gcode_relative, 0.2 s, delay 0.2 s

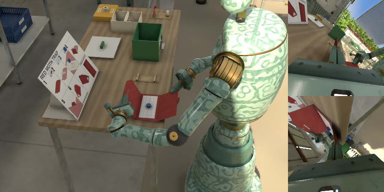R 335 -1 41, 38 86 -33, -49 -12 -86, 1. L 524 198 110, 25 -97 0, -86 -22 46, 2. Base. Camera -34 1277 1201, 29 -69 -67, -93 -37 -2

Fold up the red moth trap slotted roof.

T1 G91 G1 X4.7 Y1.0 Z3.2 A-1.1 B6.1 C0.3 S0.0
T2 G91 G1 X-4.9 Y-1.8 Z1.5 A0.7 B-2.6 C-0.1 S0.0
